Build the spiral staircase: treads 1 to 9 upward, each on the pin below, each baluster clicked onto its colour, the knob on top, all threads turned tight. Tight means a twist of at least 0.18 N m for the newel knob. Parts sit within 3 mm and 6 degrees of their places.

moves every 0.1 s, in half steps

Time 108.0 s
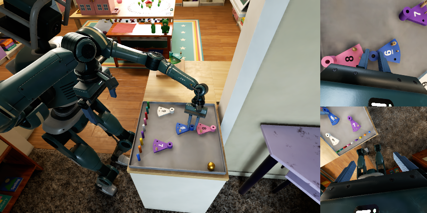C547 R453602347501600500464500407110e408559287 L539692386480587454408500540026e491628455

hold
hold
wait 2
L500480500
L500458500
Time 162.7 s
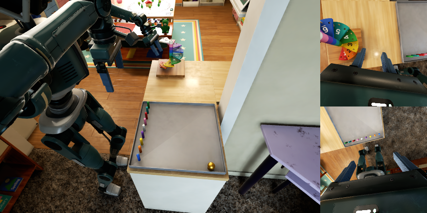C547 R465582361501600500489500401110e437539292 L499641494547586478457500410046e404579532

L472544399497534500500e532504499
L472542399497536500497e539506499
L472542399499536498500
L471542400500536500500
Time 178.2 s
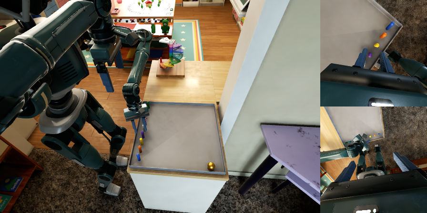C547 R465582361501600500489500401110e437539292 L473675370510592463404500473037e479601460

L490504436500520500500
L495502456500514500500
L495500474500508500500
L499500488
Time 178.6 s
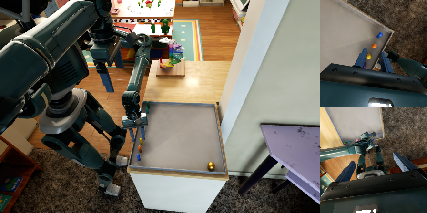C547 R465582361501600500489500401110e437539292 L471675359506593463401500484037e479601450

L500500497
hold
hold
hold
L501514494500500500496
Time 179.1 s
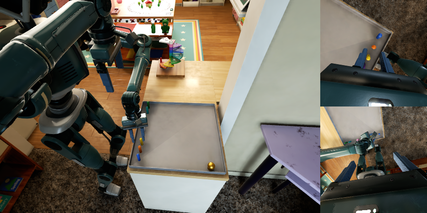C547 R465582361501600500489500401110e436539292 L472676359506593463401500484037e479601450

L502530489500500500491
L501542484
L502544483
L502536486
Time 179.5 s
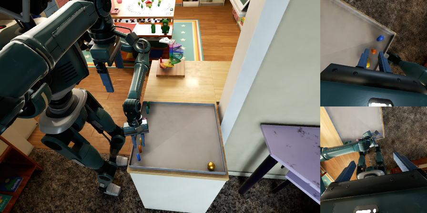C547 R465582361501600500489500401110e436539292 L472683356506593463401500484028e477606446

L501524492
hold
L499502498500502500497
hold
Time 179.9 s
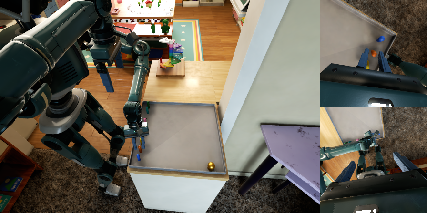C547 R465582361501600500489500401110e436539292 L472686355506593463401500485025e476608445

L502500499500500500472
hold
hold
hold
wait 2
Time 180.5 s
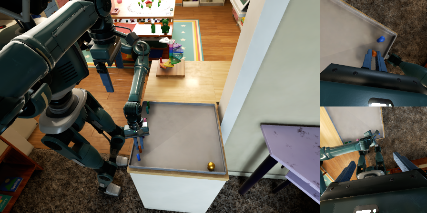C547 R465582361501600500489500401110e437539292 L472686355506593463401500484012e476608445

L500482500
L500462500
L500438500
L500424503e517450510
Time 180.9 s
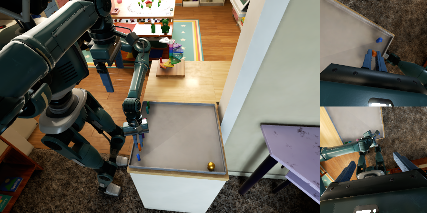C547 R465582361501600500489500401110e437539292 L472679355506593463401500484012e478604446

L503422510500496500500
L505432524500492500500
L511452552500484500500
L516476578500476500500
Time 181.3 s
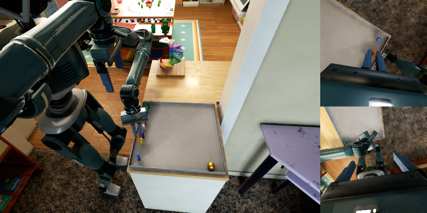C547 R465582361501600500489500401110e436539292 L473665360509593463402500478012e481595453

L520490597500468500500
L520498607503464500500
L521500609501464502500e484490599
L522502611501464502500e477490599
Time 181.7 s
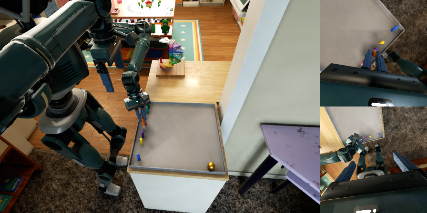C547 R465582361501600500489500401110e436539292 L478663382517593466411500454012e479593473

L522500611500464500500e468490598
L521500612502466499500
L522500611502466499500
L519502610501464502500
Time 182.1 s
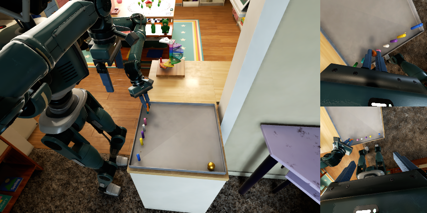C547 R465582361501600500489500401110e436539292 L482663406525593472426500433012e470592494

L521500612501464502500
L521500612500464500500e436482578
L522500611502464499500
L521500609502464499500
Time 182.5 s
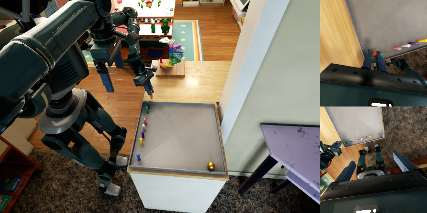C547 R465582361501600500489500401110e437539292 L487663431532593480446500416012e456589512

L521500612500464500500
L521500612500464500500
L521500612501464502500
L519500610501464502500
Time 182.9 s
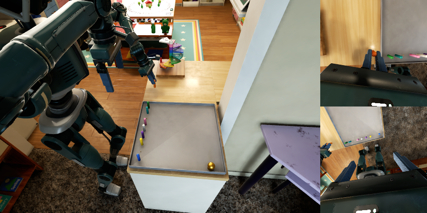C547 R465582361501600500489500401110e437539292 L491663455536593489471500404012e439586524

L521500612502464499500
L521500612502464499500
L521500612500464500500
L521500612500464500500
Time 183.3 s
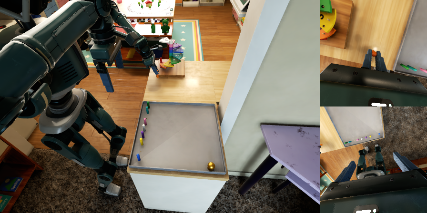C547 R465582361501600500489500401110e436539292 L496663479537593499497500400012e426583529

L519502613500464500500
L521500612502466499500
L519500610503466500500
L516500602501468502500
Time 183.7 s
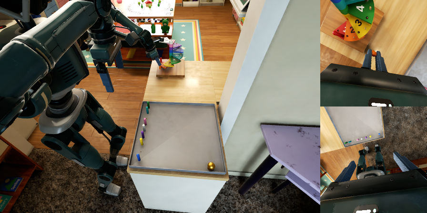C547 R465582361501600500489500401110e436539292 L500663503536593509523500403012e419582531

L514500586500472500500
L511500569500478500500
L509500546502484499500
L505500526502490499500
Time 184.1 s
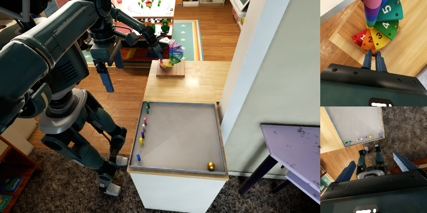C547 R465582361501600500489500401110e436539292 L502663518534593514539500408012e418581531

L503500510
L501498504
hold
hold
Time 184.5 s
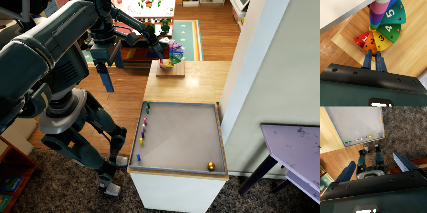C547 R465582361501600500489500401110e437539292 L502663520534593515541500409012e417581531

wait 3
L504510502
L508518504
L511524504
L511526504
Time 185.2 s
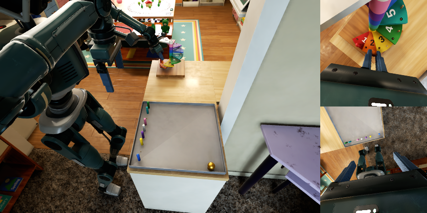C547 R465582361501600500489500401110e437539292 L504666521534593515541500409012e420582531

L505524504
L501518502
L500512500
L498516501
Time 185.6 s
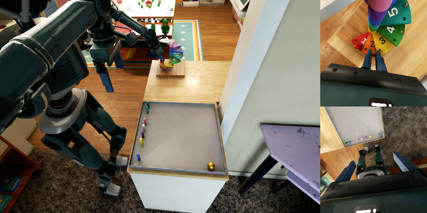C547 R465582361501600500489500401110e437539292 L505669521535592516541500409012e422583530

hold
hold
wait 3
L496504501
L496496501
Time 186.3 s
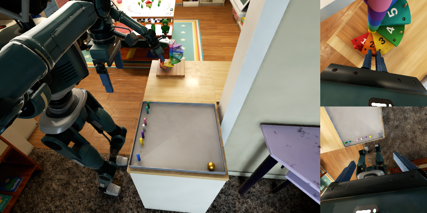C547 R465582361501600500489500401110e437539292 L505669521535592516541500409012e421583530

L496494501
L496494501
L496502501
L498510501
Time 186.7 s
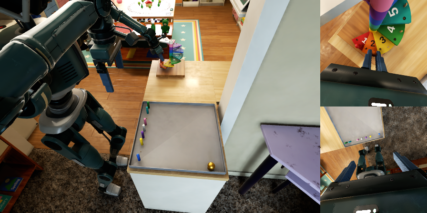C547 R465582361501600500489500401110e436539292 L504668521535593515541500409012e421583531

L500514500
L500514500
L500516500
hold
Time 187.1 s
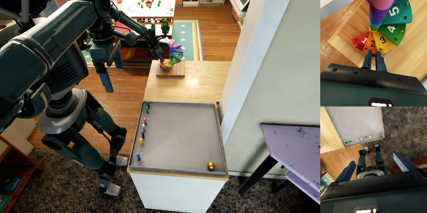C547 R465582360501600500489500401110e437539292 L504669521535592516541500409012e421583531

hold
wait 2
L497504500
L497496500
L498494501
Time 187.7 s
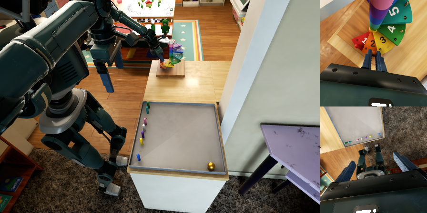C547 R465582361501600500489500401110e437539292 L504669521535593516541500409012e421583531

L500494500
L500502500
L500510500
L500514500
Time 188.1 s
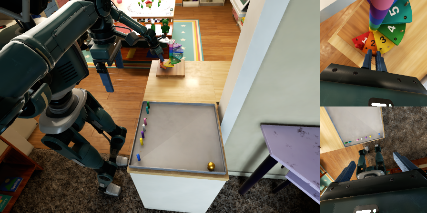C547 R465582361501600500489500401110e436539292 L504669521534593515541500409012e421583531

L500514500
L500516500
hold
hold
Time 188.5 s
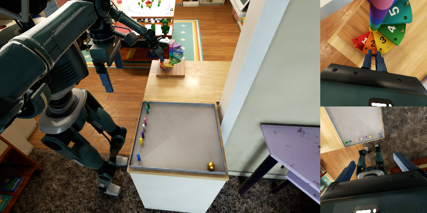C547 R465582360501600500489500401110e437539292 L504669521535592516541500409012e421583531

hold
hold
L497504500
L497496500
L500494500
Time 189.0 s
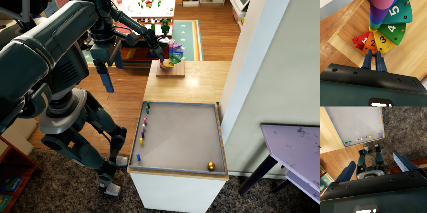C547 R465582361501600500489500401110e437539292 L504669521535593516541500409013e420583531

L500494500
L500502500
L500510500
L500514500
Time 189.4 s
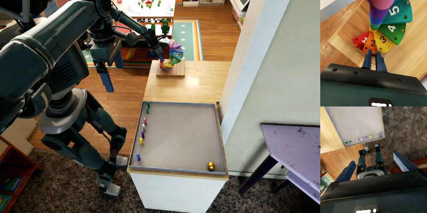C547 R465582361501600500489500401110e436539292 L504669521535593515541500409013e421583531

L498514501
L498516501
hold
hold
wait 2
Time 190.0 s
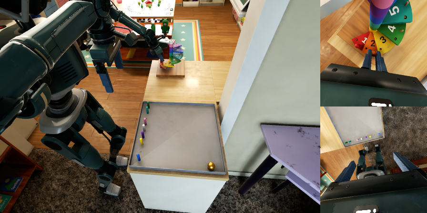C547 R465582360501600500489500401110e437539292 L504669521535592516541500409013e421583531

L498504501
L498496501
L501494502
L503494500
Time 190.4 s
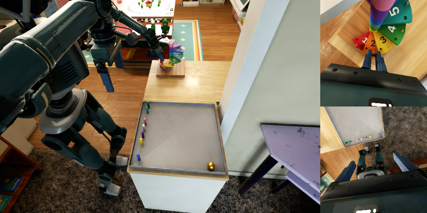C547 R465582361501600500489500401110e437539292 L504668521534593515541500409013e420583531

L503502500
L503510500
L500514500
L497514500
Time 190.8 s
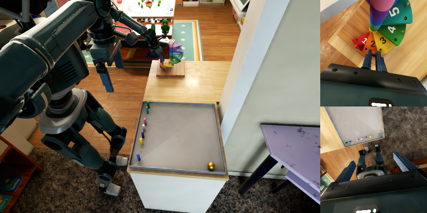C547 R465582361501600500489500401110e437539292 L504669521535592516541500409012e421583531

L497516500
hold
hold
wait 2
L497504500
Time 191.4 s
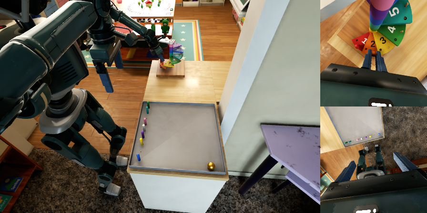C547 R465582360501600500489500401110e437539292 L504669521536592516541500409013e421583531

L497496500
L497494500
hold
L500502500
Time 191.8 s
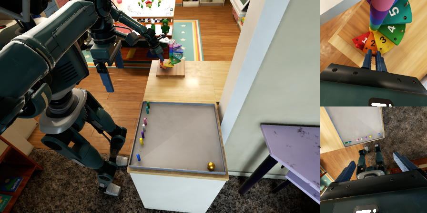C547 R465582361501600500489500401110e436539292 L504668521534593515541500409013e420583531

L500510500
L500514500
L498514501
L498516501
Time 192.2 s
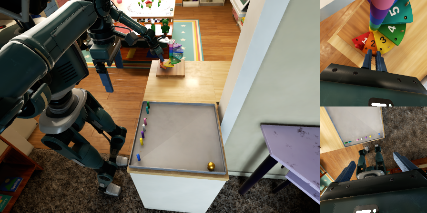C547 R465582360501600500489500401110e437539292 L504669521535592516541500409012e421583531

hold
hold
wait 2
L498504501
L498496501
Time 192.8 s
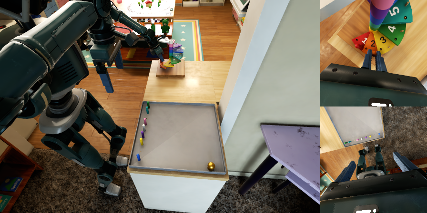C547 R465582361501600500489500401110e437539292 L504669521535592516541500409012e421583531

L502494499
L505494496
L503502498
L502510499
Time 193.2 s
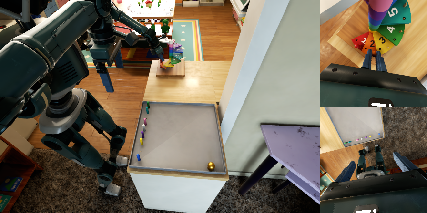C547 R465582361501600500489500401110e436539292 L504669521534593515541500409013e421583531

L500514500
L500514500
hold
hold
hold
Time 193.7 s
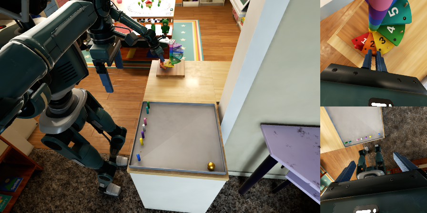C547 R465582361501600500489500401110e437539292 L505669521535592516541500409013e421583530

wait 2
L497504500
L497496500
L497494500
L496494498
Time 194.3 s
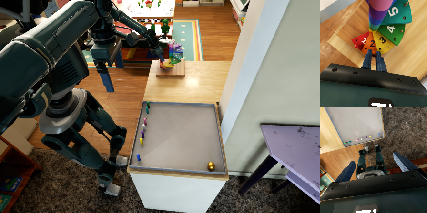C547 R465582361501600500489500401110e437539292 L504668521534593515541500409013e421583531

L497502500
L498510501
L500514500
L500514500
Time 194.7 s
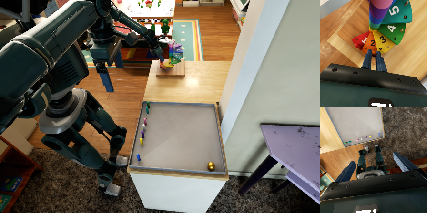C547 R465582361501600500489500401110e437539292 L504669521535592516541500409013e421583531

L500516500
hold
hold
hold
hold
